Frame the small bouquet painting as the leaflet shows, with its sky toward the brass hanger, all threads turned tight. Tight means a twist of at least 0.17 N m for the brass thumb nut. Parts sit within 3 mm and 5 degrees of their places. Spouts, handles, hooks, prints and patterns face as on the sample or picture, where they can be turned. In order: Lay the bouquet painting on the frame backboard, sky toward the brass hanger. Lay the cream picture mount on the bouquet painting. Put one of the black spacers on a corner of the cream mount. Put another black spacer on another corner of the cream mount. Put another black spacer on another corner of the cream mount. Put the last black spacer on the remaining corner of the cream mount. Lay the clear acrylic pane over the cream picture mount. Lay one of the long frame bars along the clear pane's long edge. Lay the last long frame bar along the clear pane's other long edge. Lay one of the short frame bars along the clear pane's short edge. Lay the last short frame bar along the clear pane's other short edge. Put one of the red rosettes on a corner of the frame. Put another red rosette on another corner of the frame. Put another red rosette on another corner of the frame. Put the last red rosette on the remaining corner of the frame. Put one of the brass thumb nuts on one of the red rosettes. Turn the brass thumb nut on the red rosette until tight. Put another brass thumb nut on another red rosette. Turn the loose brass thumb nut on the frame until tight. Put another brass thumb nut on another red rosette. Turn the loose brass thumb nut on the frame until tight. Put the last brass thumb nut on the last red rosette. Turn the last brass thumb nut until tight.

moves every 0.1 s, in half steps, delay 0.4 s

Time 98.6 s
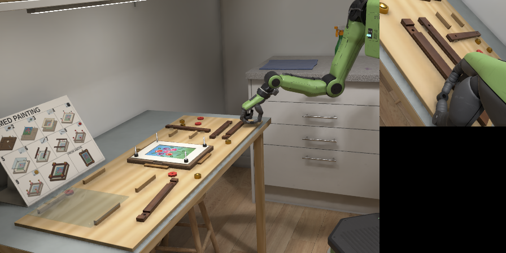C517 R558649737500600500400500502004t518533606i518559608m507544569r490540561e652617752

R500492500500500500500
R500500500
hold
hold
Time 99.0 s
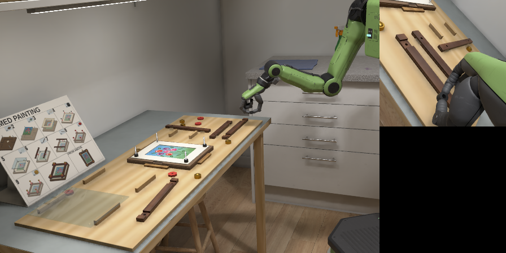C517 R558639737500600501400500503004t518533607i518559608m507544567r490541560e650616752

hold
B503500501
B512500503
B524500503
B536500499
B546499497
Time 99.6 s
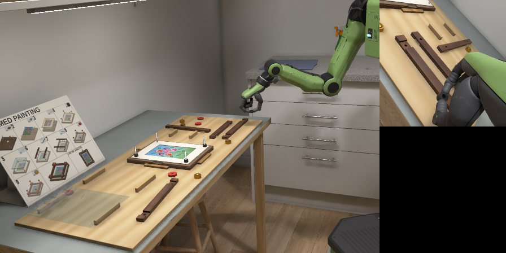C517 R558639736500600500400500502004t518533607i519559608m507544567r490541560e649616752

B555499500
B561499503
B564499506
B564499507
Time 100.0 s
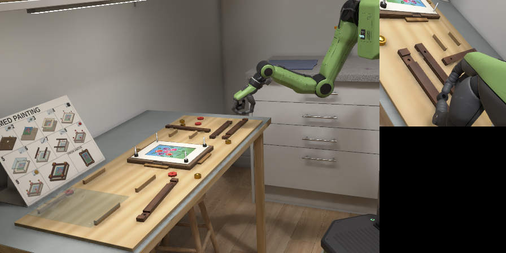C517 R543639729500600500400500499004t518533607i519559608m507544567r490541560e634616747

B562498508
B558498508
B552498510
B543499511
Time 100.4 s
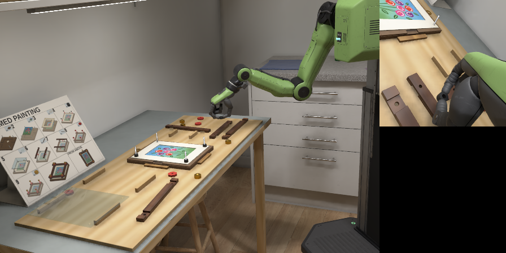C517 R516639718500600501400500497004t518533607i519559608m507544567r490541560e606616739

B533499509
B521498506
hold
hold
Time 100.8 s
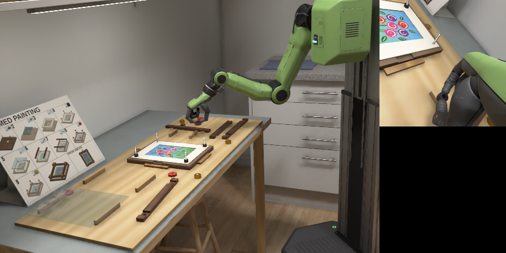C517 R493639709500600501400500494004t518533607i519559608m507544567r490541560e583616732

hold
hold
hold
hold
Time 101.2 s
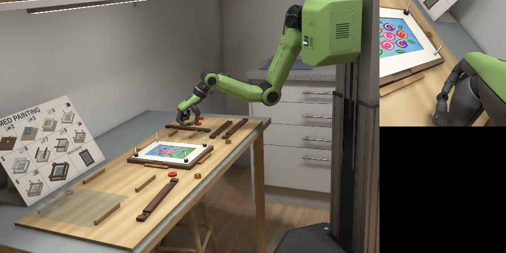C517 R488639706500600501400500493004t518533607i519559608m507544567r490541560e578616730

hold
hold
R477490492 B500500500
R447482483500498500500
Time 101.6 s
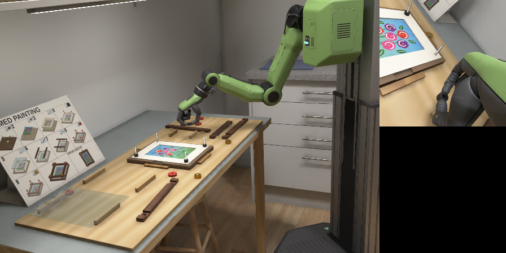C517 R488639706500600501400500493004t518533607i519559608m507544567r490541560e578616730

R424476474500496500500
R413474469500496500500
R411478469500494500500
R415488469500494500500
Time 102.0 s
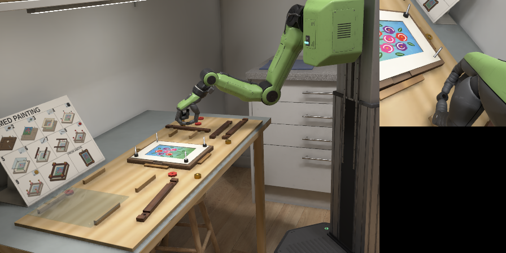C517 R483637705500600500400500493004t518533607i519559608m507544567r490541560e573613728

R424504472500494502500t499501499i500496498
R438516476
R460526482500496502500t499502499m500500499r500500499
R477528488i501495497r500501498
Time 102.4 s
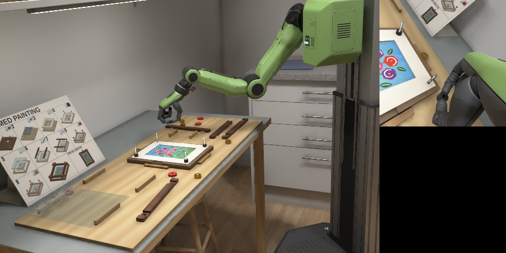C517 R464633698501600500401501489004t518533607i519559608m507544567r490541560e556602721

R490520495m500501498
Rr500501498
Ri501496498
R502500500500500500500t500501499i501497499r500499500
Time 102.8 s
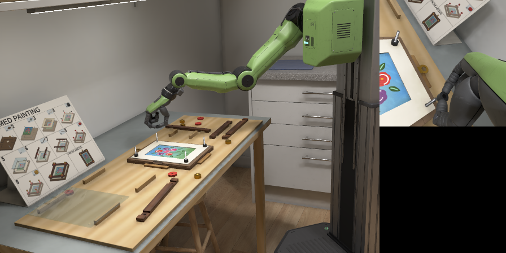C517 R455637694500600500401500485004t517533607i518559608m507544567r490542559e549594717

R500500500m500499501r500499502
R498506500m500499502
R496510502
R498514502
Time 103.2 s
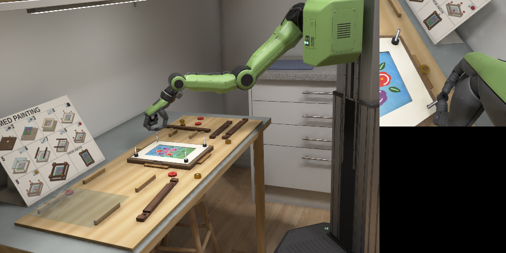C517 R454638694500600500401500485004t517533607i519559608m507545565r490542558e549593717

R498514500
hold
R500502500
hold
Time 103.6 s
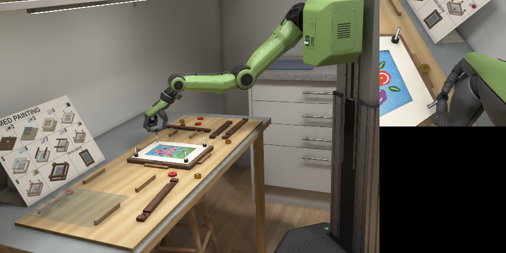C517 R454640694500600500401500485004t517533607i519559608m507544567r490541560e548593717

hold
hold
R500520500
R500538500
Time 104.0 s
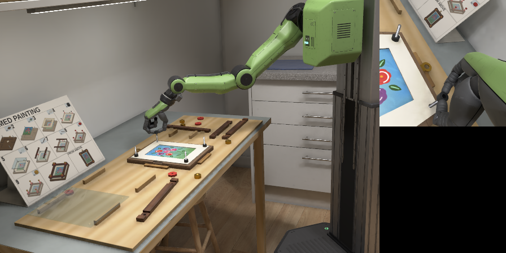C517 R454641694500600500401500485004t517533607i519559608m507544567r490541560e548593717

R500544500
R500538500
R500524498
R500508498
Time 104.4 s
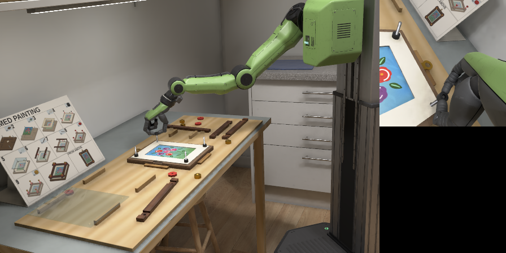C517 R454645694500600500401500485004t517533607i519559608m507544567r490541560e548593717

hold
hold
Rt500500499i500498499
Rt499500500i500499500
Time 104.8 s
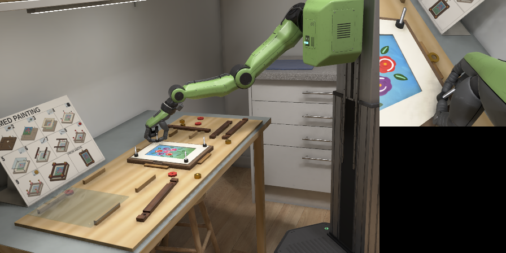C517 R454651694500600500401500485004t517533607i519559608m507544567r490541560e548592716

Rt500498500i500502500
Rt500497501i500503500
Rt500496500i500504500
Rt500494500i499508500m500500502r500500502
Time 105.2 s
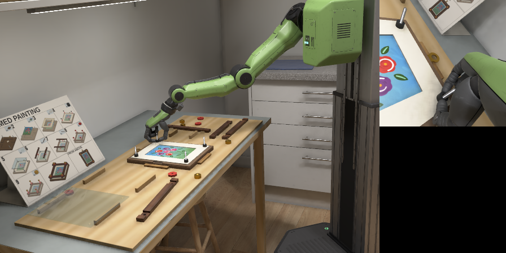C517 R454651694500600500401500485005t517532606i519559608m507544567r490541560e548592716

Rt500496500i499506500m500500504r500499504
Rt500498500m500500505r500499505
Rm500500504r500499504
Rm500500503
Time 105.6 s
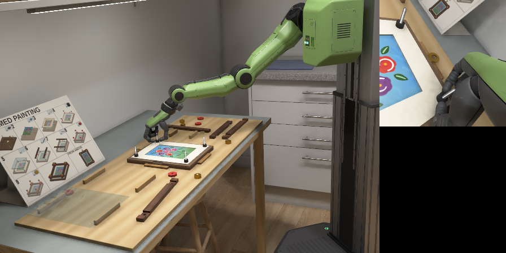C517 R454651694500600500401500485011t517528607i518564608m507544568r490541560e548592716

R500490500
R500476500r500500501
R500460500
R500448500
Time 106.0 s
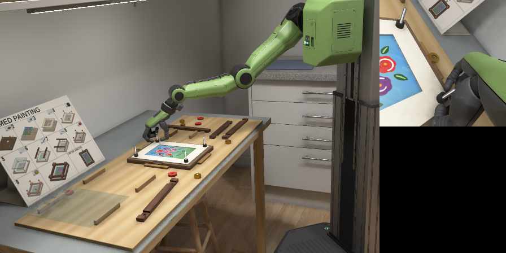C517 R454651694500600500401500485015t517526607i518568608m507544573r490540565e548592716

R500448500
R502458500
R500472500
hold
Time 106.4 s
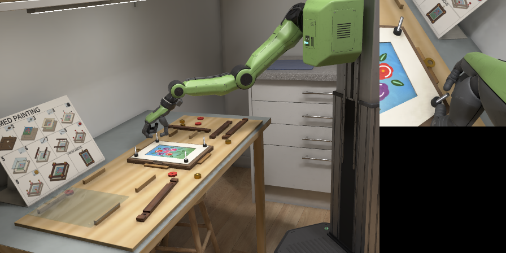C517 R453643694500600500401500485015t517526607i518568608m507544574r490540566e548593717

hold
hold
Rt500500501i499502502
Rt501494508i498509510
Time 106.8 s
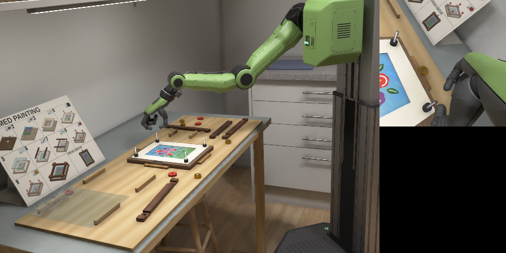C517 R454637694500600500401500486015t517526607i518568608m507544574r490540566e548592717

Rt500481516i497523516
Rt499469515i498530513
Rt500470509i500524506
Rt499480501
Rt498491499i501506499
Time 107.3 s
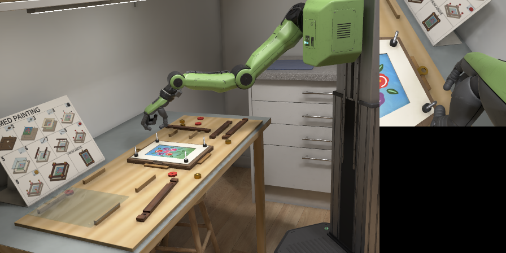C517 R454637694500600500401500486027t518519615i515578619m507544574r490540566e548592717

hold
Ri500503499
hold
R506496505500502500500t500504501i500491501
